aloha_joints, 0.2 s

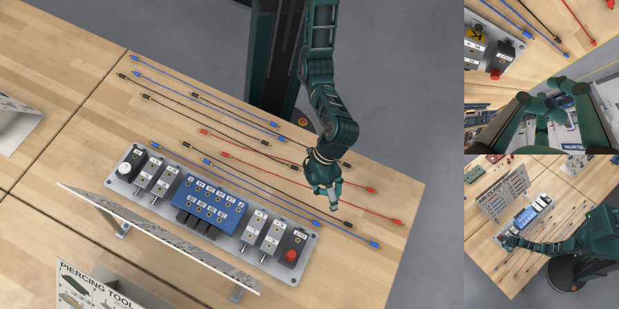R joints 4 24 92 -20 -101 -67, 604 -30 179, 53 25 -81, 30 84 45, 30, tips 0 30 106, 17 10 152, -17 10 152. Torso joints 800. Base. Camera 930 -381 1233, -43 9 -90, 15 99 2
[0.067, 0.414, 1.614, -0.349, -1.758, -1.165, 0.20, 0.000, 0.030, 0.106, 0.017, 0.010, 0.152, -0.017, 0.010, 0.152, 0.800, 0.000, 0.000, 0.000]

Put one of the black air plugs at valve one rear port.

[0.068, 0.415, 1.610, -0.348, -1.755, -1.165, 0.20, 0.000, 0.030, 0.106, 0.017, 0.010, 0.153, -0.017, 0.010, 0.153, 0.800, -0.001, 0.000, -0.018]
